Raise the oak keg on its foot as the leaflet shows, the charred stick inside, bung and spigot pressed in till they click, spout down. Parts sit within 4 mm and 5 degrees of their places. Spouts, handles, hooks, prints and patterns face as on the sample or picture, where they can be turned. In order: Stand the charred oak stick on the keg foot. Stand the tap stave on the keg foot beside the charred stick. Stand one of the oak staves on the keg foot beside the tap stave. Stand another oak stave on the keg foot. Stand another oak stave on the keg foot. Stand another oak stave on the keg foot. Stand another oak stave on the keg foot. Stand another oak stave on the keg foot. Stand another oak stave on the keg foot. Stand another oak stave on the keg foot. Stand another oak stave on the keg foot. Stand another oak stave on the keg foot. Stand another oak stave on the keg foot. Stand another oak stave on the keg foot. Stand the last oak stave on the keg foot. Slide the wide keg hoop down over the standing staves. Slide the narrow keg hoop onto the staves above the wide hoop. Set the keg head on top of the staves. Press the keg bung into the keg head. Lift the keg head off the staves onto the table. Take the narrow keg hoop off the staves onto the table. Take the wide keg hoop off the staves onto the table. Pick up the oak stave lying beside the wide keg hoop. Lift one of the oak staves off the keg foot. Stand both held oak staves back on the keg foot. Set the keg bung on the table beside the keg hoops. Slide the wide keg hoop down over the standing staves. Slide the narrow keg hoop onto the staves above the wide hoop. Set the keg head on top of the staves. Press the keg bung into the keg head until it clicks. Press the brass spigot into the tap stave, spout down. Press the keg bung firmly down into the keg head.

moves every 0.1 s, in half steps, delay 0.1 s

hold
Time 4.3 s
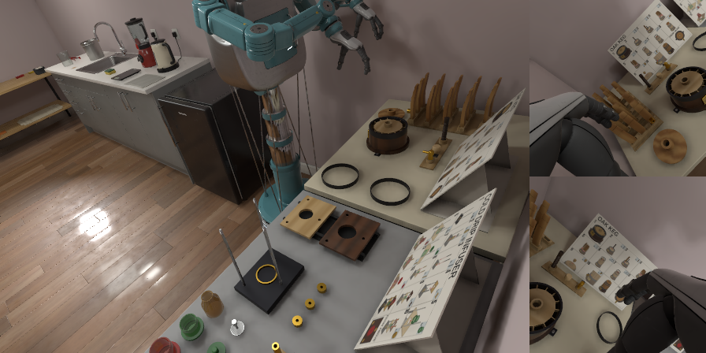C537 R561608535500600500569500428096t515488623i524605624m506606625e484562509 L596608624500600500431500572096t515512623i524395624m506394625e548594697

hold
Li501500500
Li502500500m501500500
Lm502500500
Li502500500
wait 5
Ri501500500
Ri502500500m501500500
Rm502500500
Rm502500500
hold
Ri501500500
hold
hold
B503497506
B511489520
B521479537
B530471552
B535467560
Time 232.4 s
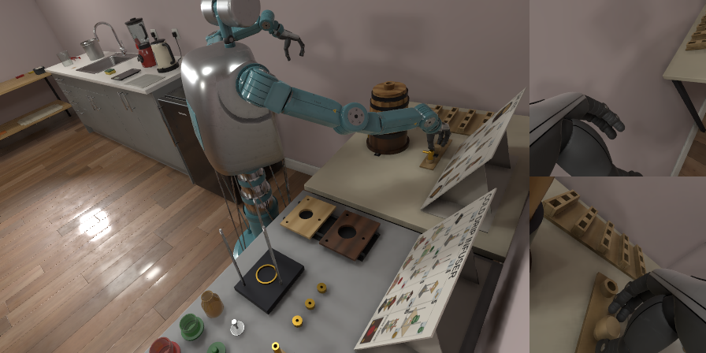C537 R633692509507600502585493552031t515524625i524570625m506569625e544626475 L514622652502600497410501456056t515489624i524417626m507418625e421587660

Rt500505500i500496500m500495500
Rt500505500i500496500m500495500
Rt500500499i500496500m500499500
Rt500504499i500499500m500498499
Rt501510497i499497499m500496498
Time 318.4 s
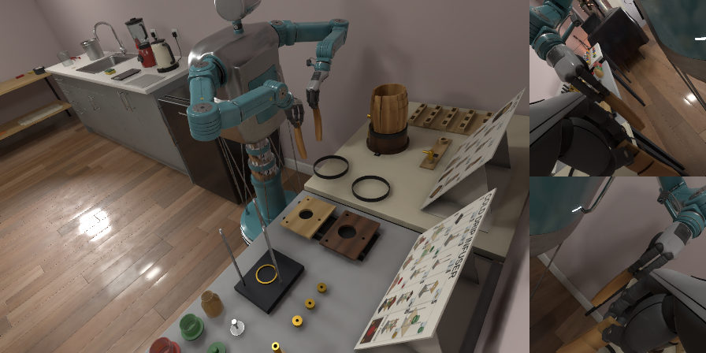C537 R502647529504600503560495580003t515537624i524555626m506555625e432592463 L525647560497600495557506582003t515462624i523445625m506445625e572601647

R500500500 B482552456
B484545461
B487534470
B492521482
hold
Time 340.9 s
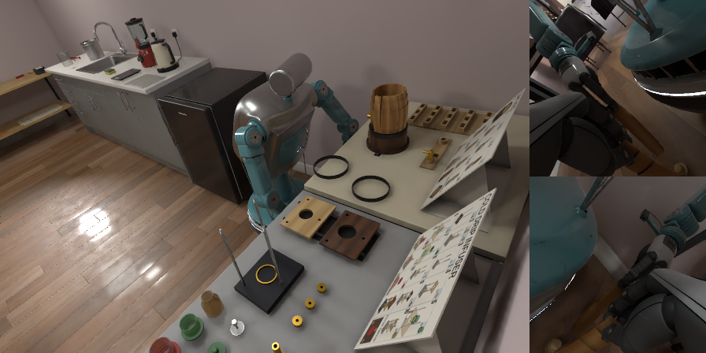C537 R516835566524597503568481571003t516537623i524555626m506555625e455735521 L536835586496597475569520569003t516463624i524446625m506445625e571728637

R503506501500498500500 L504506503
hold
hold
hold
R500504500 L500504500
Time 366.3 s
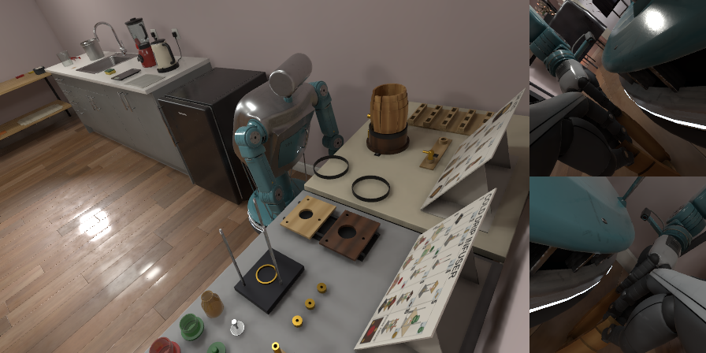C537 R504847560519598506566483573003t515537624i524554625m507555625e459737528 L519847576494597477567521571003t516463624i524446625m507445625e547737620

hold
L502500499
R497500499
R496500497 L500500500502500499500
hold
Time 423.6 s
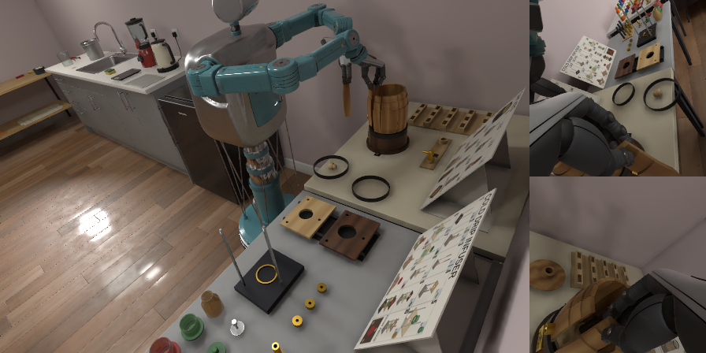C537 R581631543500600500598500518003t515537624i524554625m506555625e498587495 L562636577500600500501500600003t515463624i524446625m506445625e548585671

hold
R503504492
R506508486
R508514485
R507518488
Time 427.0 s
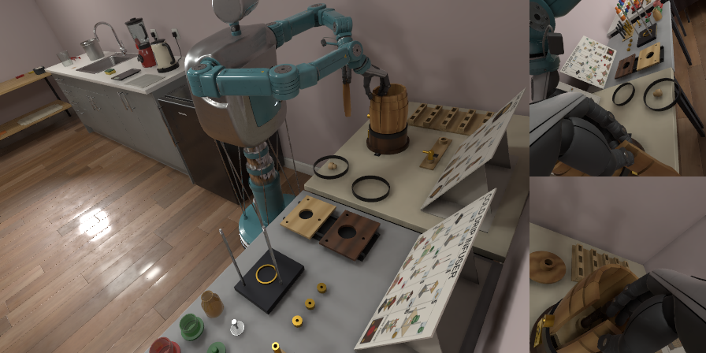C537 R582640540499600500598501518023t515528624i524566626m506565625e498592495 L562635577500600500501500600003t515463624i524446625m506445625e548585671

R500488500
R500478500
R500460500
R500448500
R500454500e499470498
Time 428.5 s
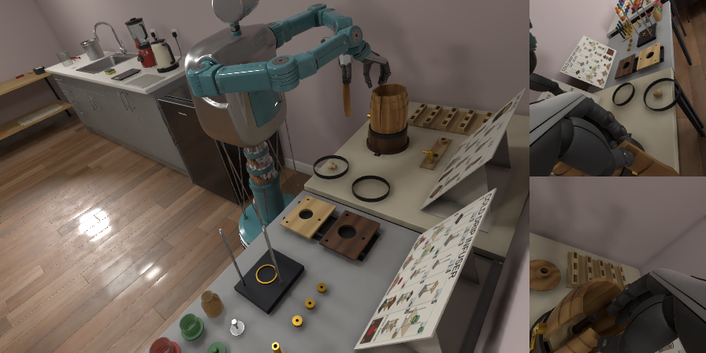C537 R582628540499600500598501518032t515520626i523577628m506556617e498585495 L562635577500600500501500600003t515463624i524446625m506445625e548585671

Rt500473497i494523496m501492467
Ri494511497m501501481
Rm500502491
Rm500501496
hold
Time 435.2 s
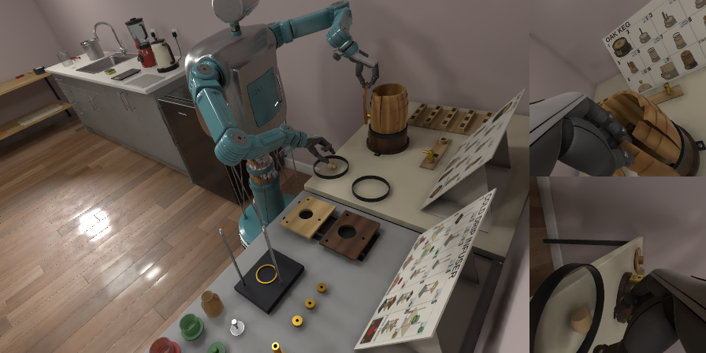C537 R529686513561571463552500585031t515515624i515578625m506544574e450621457 L577632547498600500403498524003t515463624i524446625m506445625e567580626

L524506495498500501500
L530508492
L526512494
L516514496
L508512498
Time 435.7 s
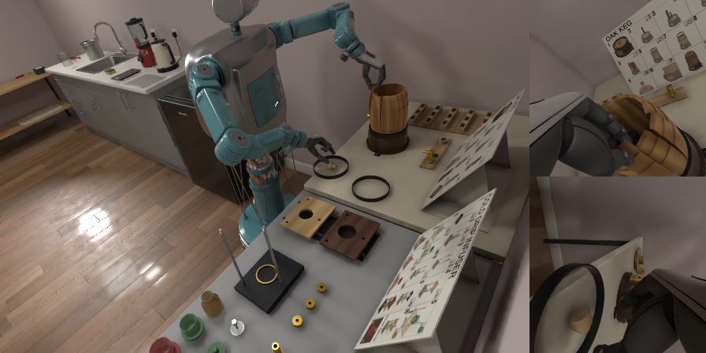C537 R529686513561571463552500585031t515515624i515578625m506544574e450621457 L583634546498600500403498524003t515463624i524446625m506445625e567582625

L502508499501500502500
L500506500502500504500
L502506499501500506500
L502508499
L500510500
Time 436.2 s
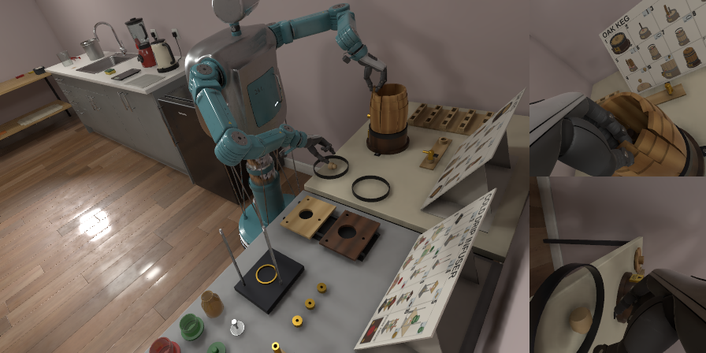C537 R530686513561571463552500585031t515515624i515578625m506544574e450621457 L583636546494600500403495524003t515463624i524446625m506445625e567583625

L498514501499500498500
L498518501498500496500
L498518501500500496500
L498514501
L497508499499500498500
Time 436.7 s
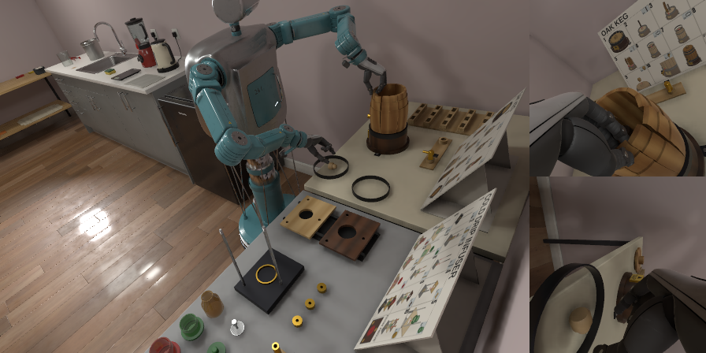C537 R529686513561571463552500585031t515515624i515578625m506544574e450621457 L583641546497600500403497524003t515463624i524446625m506445625e567585625

hold
hold
hold
R500504500t500501500 Lt505462480i495522488m499519489
R500508500500498500500t500508499i501492499m500500499 L500500500t501488496i498507497m500506497
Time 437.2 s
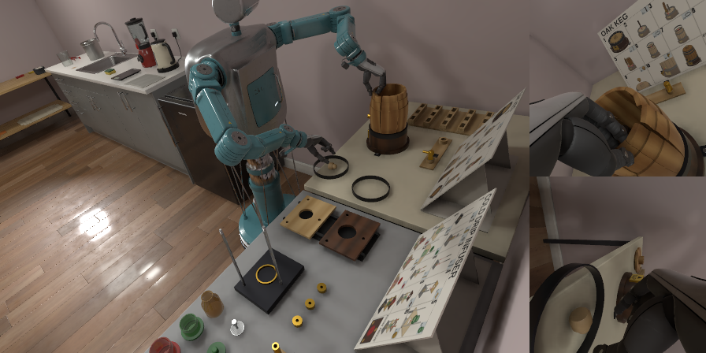C537 R529686513561571463552500585031t515515624i515578625m506544574e450621457 L583641546497600499403498524003t515463624i523446625m506445625e567585625

R500516500t500502500i500498500m500500501 L500498500t500501500i500499500m500499500
R500524500500496500500t500510499i501490499m500500499 Li501499500
R502530499500496500500t500498501i500502501m500500501 Lt500501500i501498500m500498500
R500530500500496500500 L500496500t500501500i500498500m500498500
R500530500500496500500 L500488500t500505500i500494500m500494500
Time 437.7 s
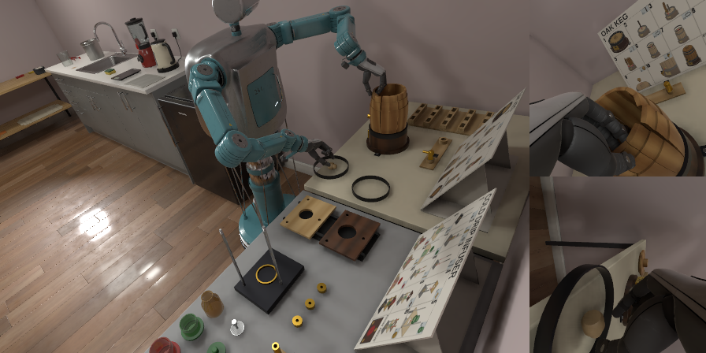C537 R530692514562571465550500587024t515520624i516574626m506543574e449624458 L583640546497600500403498524009t515466625i524443625m506442625e567585625

R499528498500496500500 L500476500t500508500i500491500m500492500e499482498
R500520500 L500460500t500506500i500493500
R500512500500498500500 L500448500t500502500
L501454502
L500468500
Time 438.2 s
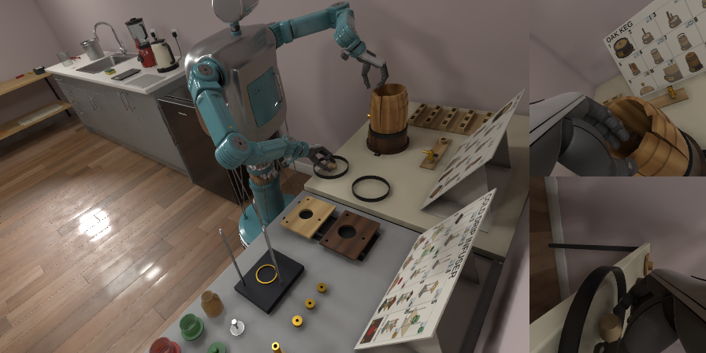C537 R530697513562571467548500588027t515518625i515576626m506544575e448627460 L583630546497600499403498524023t515472624i524435625m506434625e567580626

L500484500
hold
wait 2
Rt500504500i500495500
Rt500507500i500493500
hold
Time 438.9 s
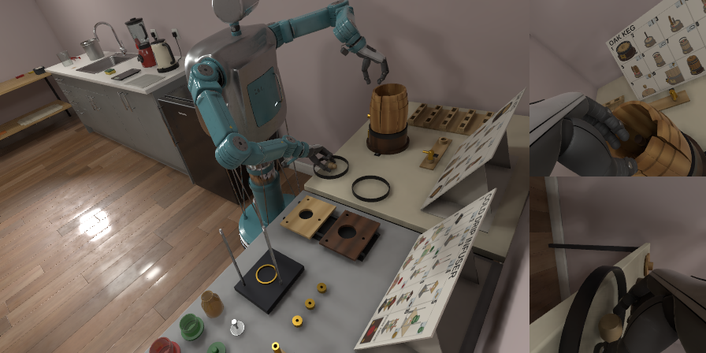C537 R530697513562571467548500588024t515519625i515574626m506544575e448627460 L583628546497600499403498524023t515472624i524435625m506434625e567579626

Rt500506500i500493500
Rt500505500i500493500
Rt500505500i500493500
Rt500503499i500496499m500500499
Rt500507498i501492497m500500497
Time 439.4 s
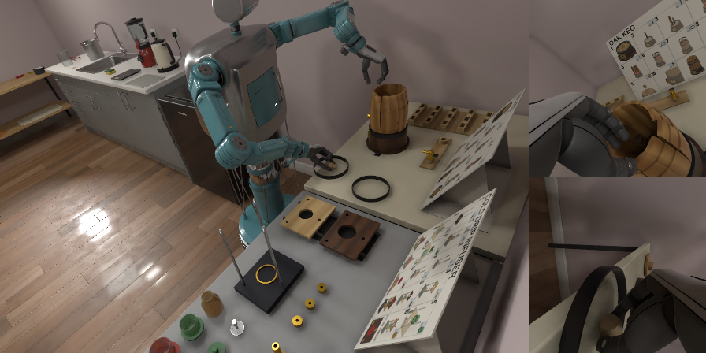C537 R530697513562571467548500588015t515526625i515567627m506544575e448627460 L583628546497600499403498524023t515472624i524435625m506434625e567579626

Rt500509498i501491497
Rm500500497
Rt501511498i501491498m500500497
Rt501510498m500500497
Rm500500497
hold
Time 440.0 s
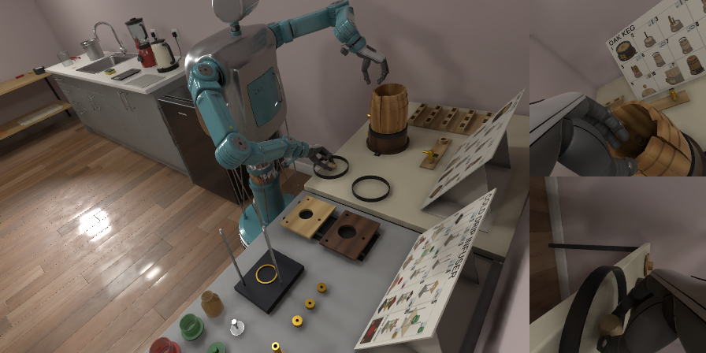C537 R530697513562571467548500588014t515526625i515566626m506544569e448627460 L583628546497600499403498524023t515472624i524435625m506434625e567579626

Rm500500497
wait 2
R502494499503500505500m500500497
R504486498507500514500
R506476499512502523500
R508470498518506531500m500501498
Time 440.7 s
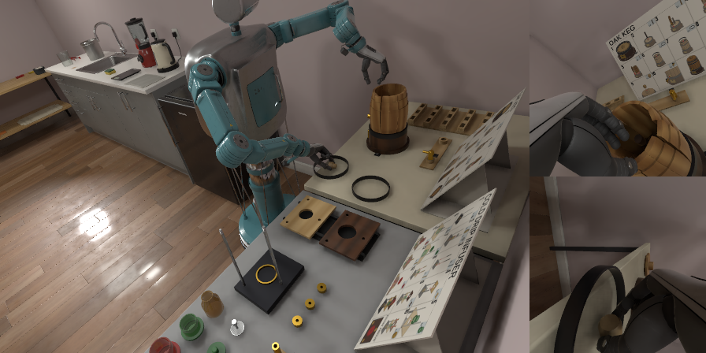C537 R530695513557576469548500588014t515526625i515566626m506544564e453620458 L583628546497600499403498524023t515472624i524435625m506434625e567579626

R512470496520512535500
R518476496520520532500e558430500
R523484497519528529500e549452509
R528492497519534524500e538474513
R528496497520538522500e529488514
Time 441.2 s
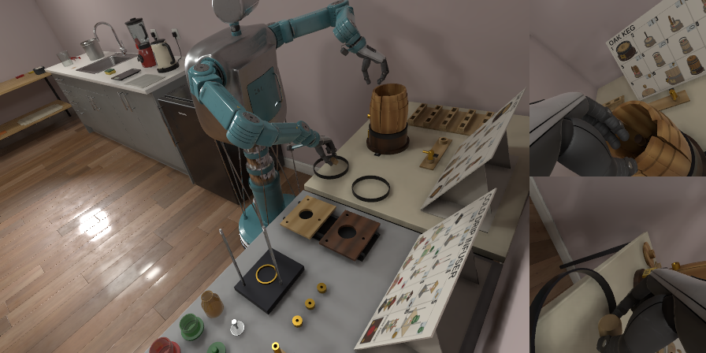C537 R533690513529593477562500578014t515526625i515566626m506545563e466606458 L583628546497600499403498524023t515472624i524435625m506434625e567579625

R530498497519540520500e522498513
R530498497520540517500
R527500496521540516500
R528500493522540513500
R529500495524540513500
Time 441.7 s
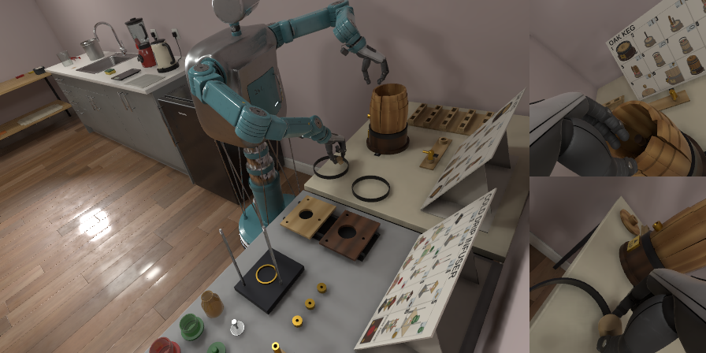C537 R540689512507599489586500551014t515526625i515566626m506545563e470607461 L583628546497600499403498524023t515472624i524435625m506434625e567579626

R527500496525540510500
R526500494524540508500
R525502492525540505500
R526500494526540503500
R523500493528540502500e492524506
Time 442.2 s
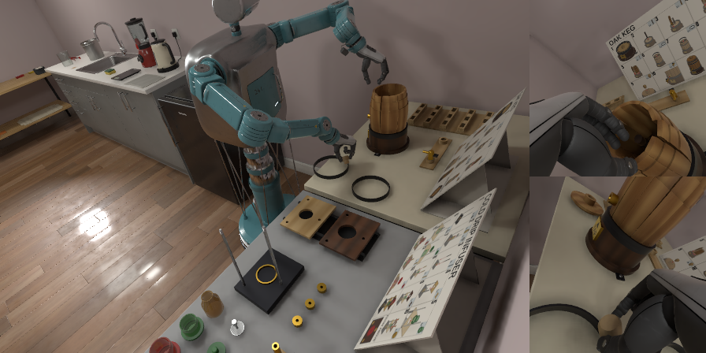C537 R547690512498599512599500516014t515526625i515566626m506545563e469613463 L583628546497600499403498524023t515472624i524435625m506434625e567579626

R523502493527540500500
R523502493526540498500
R523502493525542497500
R522502496526540494500
R522502496525540492500
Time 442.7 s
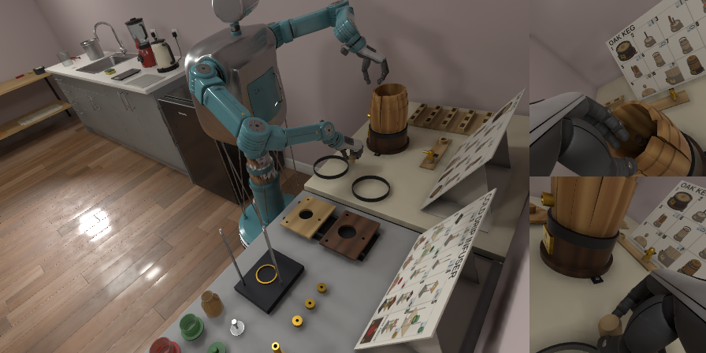C537 R553690511508593535598500478014t515526625i515566626m506545563e465623466 L583628546497600499403498524023t515472624i524435625m506434625e567579626

R520502495525540492500
R519504497526538489500
R517508498524534486500
R514512497522528485500
R510516497522520485500e478536522
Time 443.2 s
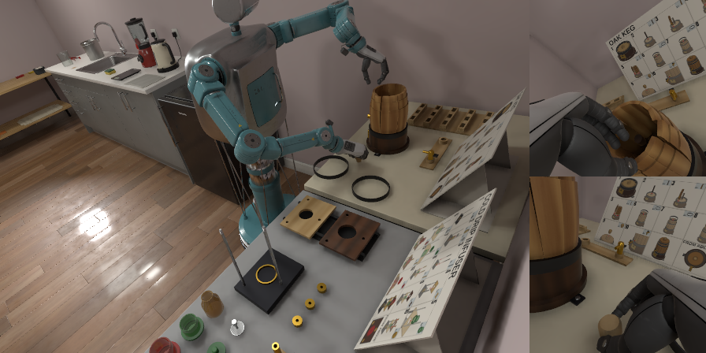C537 R559690510531581549585500447014t515526625i515566626m506545563e458635472 L583628546497600499403498524023t515472624i524435625m506434625e567579626

R506518499520512486500
R501516497514506488500
R497512499510502493500
hold
R500502500
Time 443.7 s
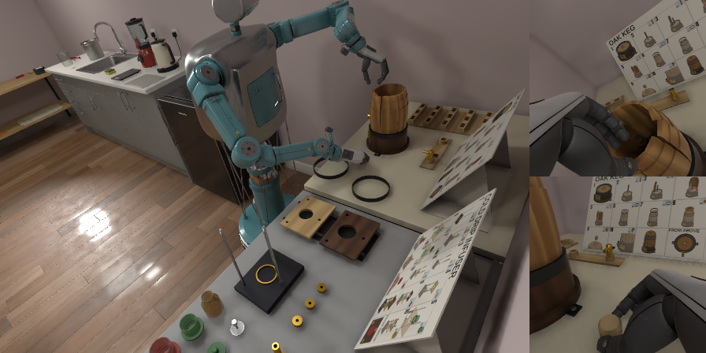C537 R561694510542571557580500441014t515526625i515566626m506545563e454640475 L583628546497600499403498524023t515472624i524435625m506434625e567579626

hold
hold
R500504500
R500506500
R500506500
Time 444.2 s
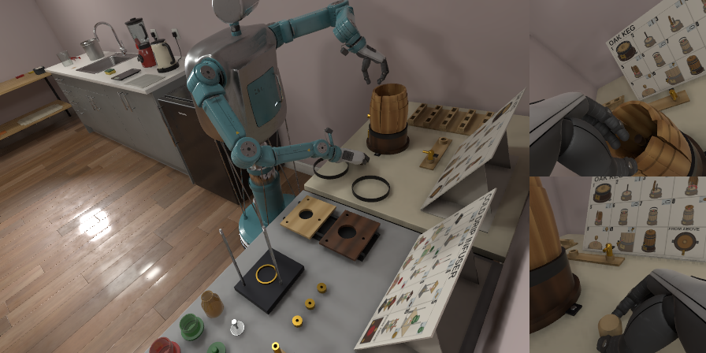C537 R561695510542571557580500441014t515526625i515566626m506545563e454640475 L583628546497600499403498524023t515472624i524435625m506434625e567579626

R501506502
hold
R500504500
hold
hold
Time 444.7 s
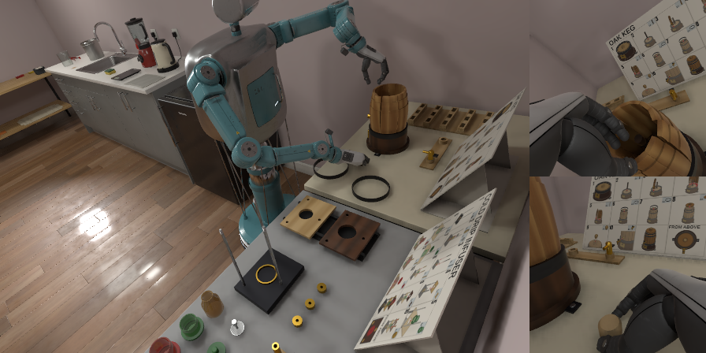C537 R561696510542571557581500441014t515526625i515566626m506545563e455641476 L583628546497600499403498524023t515472624i524435625m506434625e567579626

Rt501507498i501493498
Rt500502500i500498500
R500500500t500499500i500501500
Rt500499500i500501500
Rt500498500i500502500
Rt500498500i500502500
Rt500495500i500506500m500500502
Rt500491500i500510500m500499506
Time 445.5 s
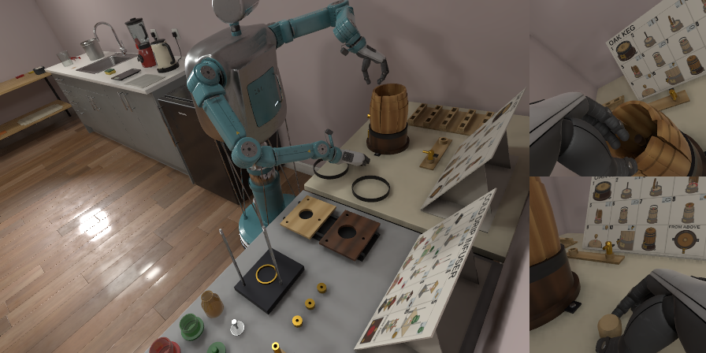C537 R561696510542571557580500441020t515523625i515570626m506545563e455641476 L583628546497600499403498524023t515472624i524435625m506434625e567579626

Rt500490500i500511500m500498507
Rm500499508
Rm500500506
hold
Rm500500502
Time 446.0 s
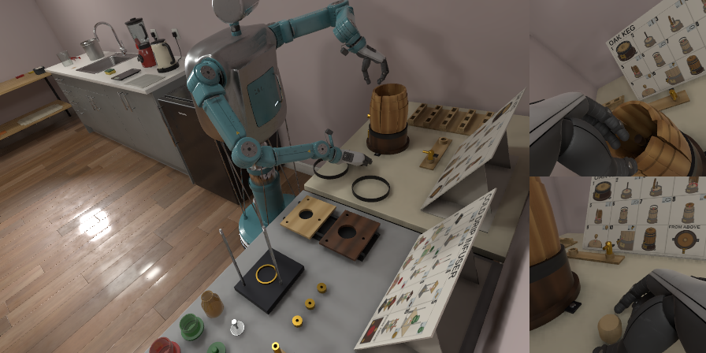C537 R561696510542571557580500441034t515513625i515580626m506543573e455641476 L583628546497600499403498524023t515472624i524435625m506434625e567579626

Rt500500499
Rm500500501
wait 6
R500496500
R499488498
R496476496
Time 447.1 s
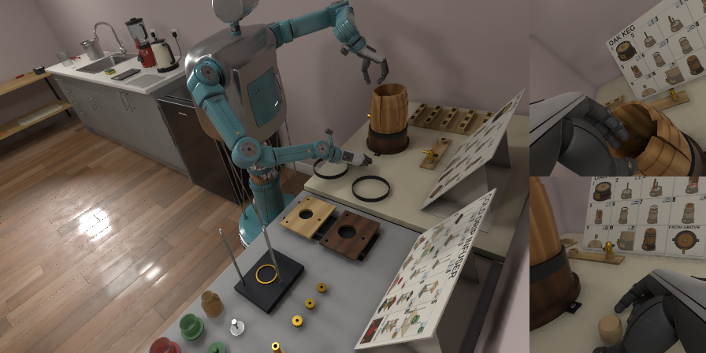C537 R560694510542571557581500441034t515513624i515580626m506543574e454640475 L583628546497600499403498524023t515472624i524435625m506434625e567579626

R495466494
R495458494
R495454494
R495458494
R496466496
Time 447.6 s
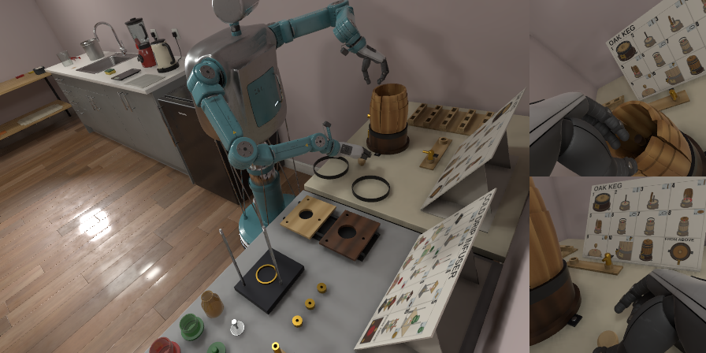C537 R559684509542571557580500441034t515513624i515580626m506543574e452637470 L583628546497600499403498524023t515472624i524435625m506434625e567579626

R498478496
R499486498
R499494498
hold
hold
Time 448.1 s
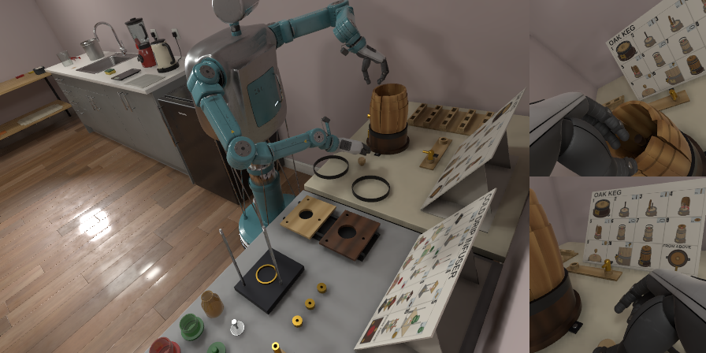C537 R559681508542571557580500441034t515513624i515580626m506543574e452635468 L583628546497600499403498524023t515472624i524435625m506434625e567579626

Lt500508500i497491500m498492500
Lt500517500i497481500m498481500
hold
hold
hold
hold
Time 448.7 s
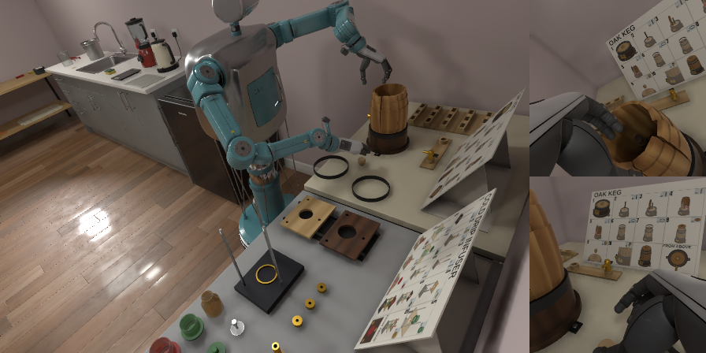C537 R559681508542571557580500441034t515513624i515580626m506543574e452635468 L583628546497600499403498524058t515489625i521416625m504416626e567579626

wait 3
Rt500498500i506504499m499496507
Rm499502513
Ri505503500m499509517
Rm499511517
Rm499514516
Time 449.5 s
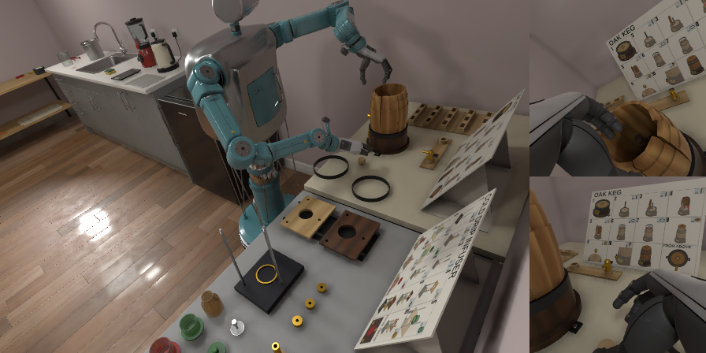C537 R559681508542571557580500441041t515511624i521584626m506549592e452635468 L583628546497600499403498524058t515489624i521416625m504415626e567579626

Rm499517515
Rm500517513
Rm500513511
Rm500509509
Rm500507508
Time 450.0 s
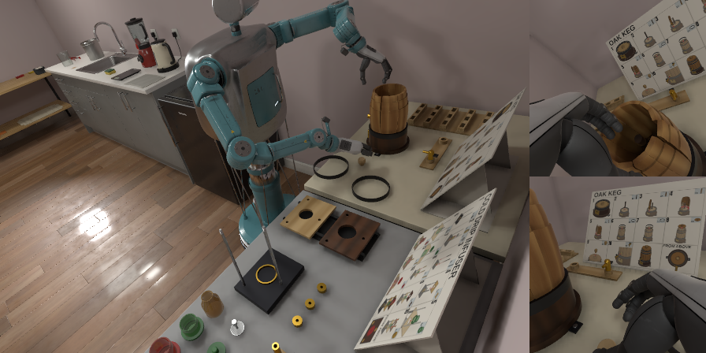C537 R559681508542571557580500441051t515511624i521584626m505570613e452635468 L583628546497600499403498524058t515489624i521416625m504415626e567579626

Rm500507507
Rm500507507
Rm500507506 L497500499
R495500498498500501500m500507506 L486502494498506501500
R487502497497500504500 L468502485496514500500
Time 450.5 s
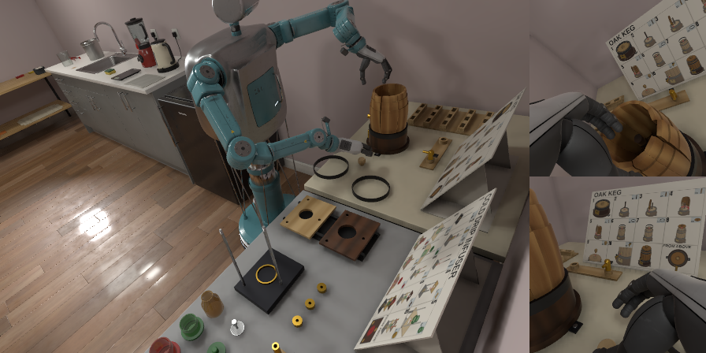C537 R558681508542571557580500441057t515511624i521584626m504581624e452635468 L581628545497600499403497525058t515489624i521416625m504415626e567579625

R479502495494500505500m500503502 L442504473492526502500
R471504492490500507500e488488484 L418506460487536504500e501504497
R463504489488500508500 L404508454485544505500
R458504487485500510500 L401512453485546505500
R451506486484498512500 L410524458486540507500
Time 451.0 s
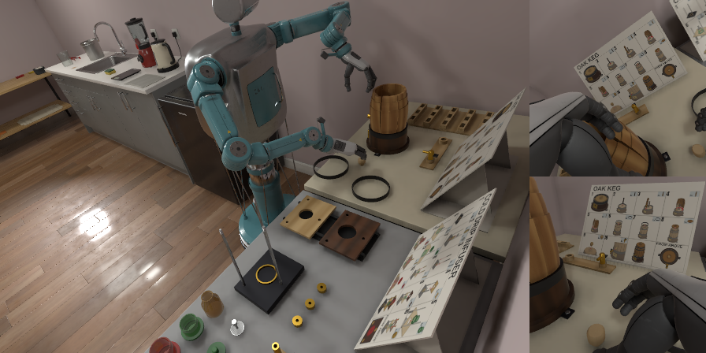C537 R550682505537579549580500440058t515511624i521584626m504584625e447633464 L560630535492599490417499556058t515489624i521416625m504415626e567582624

R446506486483498515500 L426538463488534508500
R445508483481500516500 L444558472492526506500e501536484
R445508483480500514500 L462578481496518504500e499546489
R445510485480498514500 L482596491e496556493
R445510487480498514500 L495608498498502501500e494562496
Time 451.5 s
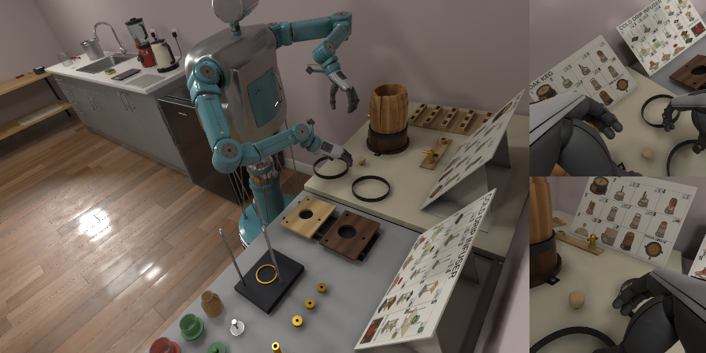C537 R535684501526590535581500441058t515511624i521584626m504584625e441630460 L547647528485598486430500572058t515489624i521416625m504415626e567593620

R446514486482500513500 L498616501e490566498
R450514485484500512500 L500618500e486568498
R458514487486500512500 L500616500e482566495
R464516491487500511500 L501610502e482562495
R471514495490500507500 L503594501e482552495
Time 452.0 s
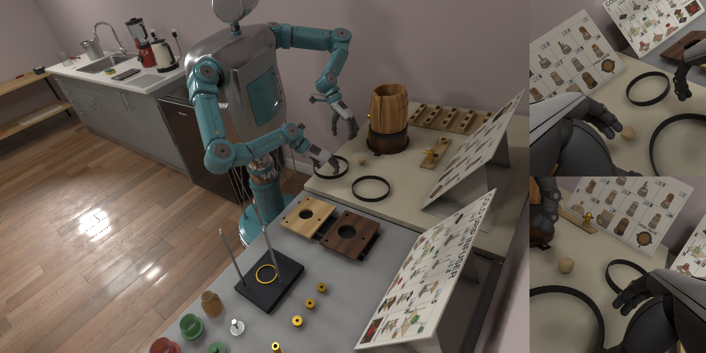C537 R522688497516596522581500441058t515511624i521584626m504584625e436629458 L546678528485598486430500572058t515489624i521416625m504415626e563610618

R477510494492500506500 L500574500e484542495
R484508495496500504500 L500550500
R489506496497500504500 L501532502
R495504498 L500514500
R497502499498500501500
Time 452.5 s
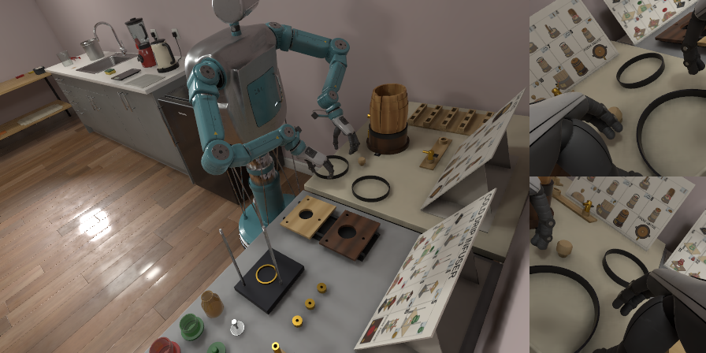C537 R518690495512598518581501441058t515511624i521584626m504584625e434629458 L546690528485598485430500572058t515489624i521416625m504415626e560617618

hold
hold
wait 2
R501504502 L500504500
R503508501 L499510498
R504518503 L498518496
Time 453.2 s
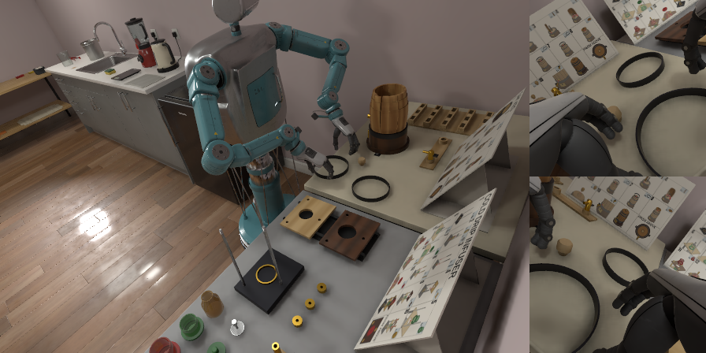C537 R518691495512598517581500441058t515511624i521584626m504584625e434629458 L546691528485598485430500572058t515489624i521416625m504415626e560618617

R503524505 L496524497
R504526507 L496524496
R506520508 L495520494
R508514507 L494514492
R507508510 L491508491
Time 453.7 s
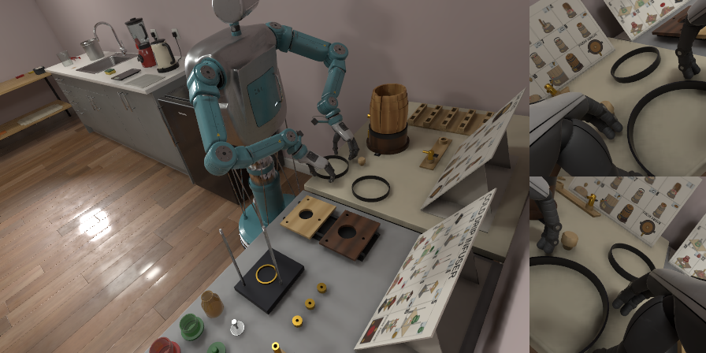C537 R519697497512598517581500441058t515511624i521584626m504584625e436633461 L545697527485598485430500572058t515489624i521416625m504415626e558621615

R508504512 L491504491
R510502511 L490502489
R509500509t501500501 L491500491t501500500
R507500510t503500501i500500499 L491500491t504500500
Rt506501502i501499499e509498500 Lt508498500i501501501
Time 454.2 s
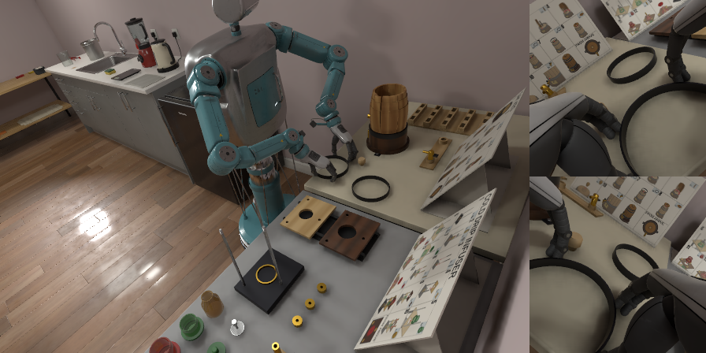C537 R521697499512598516581500441060t512509624i520585625m504584625e438634462 L544697525486598486430500571061t511491624i520415625m504415626e557623613

Rt510503501i502499499 Lt512496500i502502501
R504500507502498499500t513505501i503499500m499500500 Lt516493500
Rt516507499i504498500 Lt519491500i503504501
Lt520488499i502505500
hold
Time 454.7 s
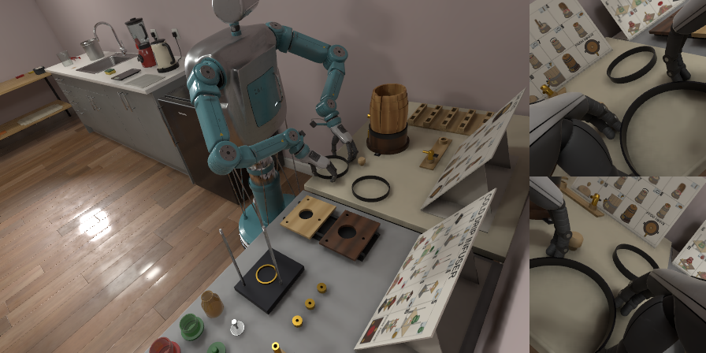C537 R521697498511598516581500441060t514510625i523586625m504584625e438633462 L544697525486598486430500572061t515491624i523415626m504415626e557622614

R506498513 L488498490
R508496516 L487496487e500496487
R510492515t505506500i497496501m500501500 L486492485e502496486
R512486516i495494502 L488486484
R512474516i495492502 L489474483t497497500i497500499
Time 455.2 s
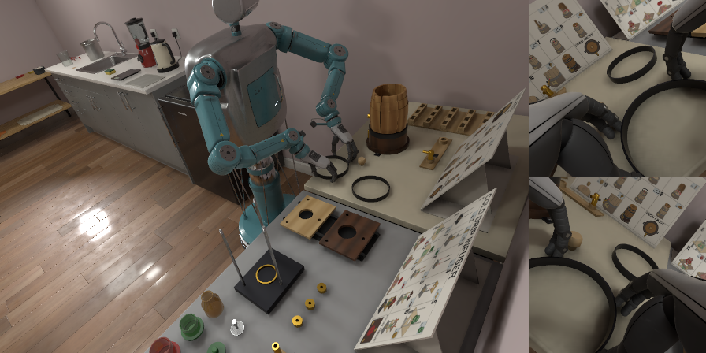C537 R521697498511598516581500441060t510511624i519586625m504585625e439633461 L544697525486598487430500572060t517491624i523416626m504415625e558621613

R513464513t511505500i498490501 L492464484t495496501i495501499
R515458508t516505500i503489500 L496456482t495495500i495501498
R516454501t518506500i507490498 L501454484t504493501i498503499
R515454499 L502456486t514492501i503504500
R515460499 L499462485t525490500i507506501
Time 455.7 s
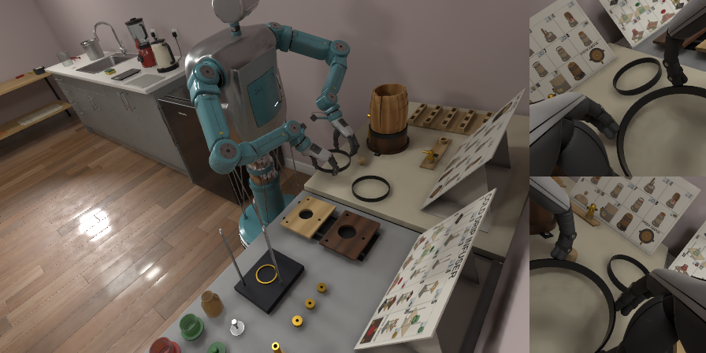C537 R524686497511598516581501441061t517507624i522581625m504585625e440630459 L546686523486598486430500571061t505490624i518414624m504415625e560617612

R513470503 L496472487e506480490
R512480507t501510500i499505500 L493482486
Rt500510500i498507501 L489490487t511497500i500503501
Rt500510500i498509501 Lt513495499i498504501
Rt506507500i501505500 Lt513493499i498506502
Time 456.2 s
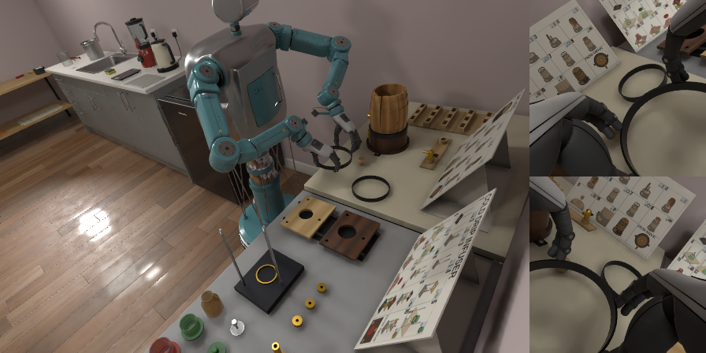C537 R525683496511598516581501441060t508512624i519590626m504585625e441628458 L547683522486598486430500571062t513492624i521414625m504415625e561614612

Rt512505500i504498500 Lt515490499i499507501
Rt519503500i505492499 L491496491t517488499i500508500
R502502499t519501500 L494500492t511491500i501501499
R497506490t504501500 L497508490t494502501i501496499
R495510485t496501500 L496510487t488507501
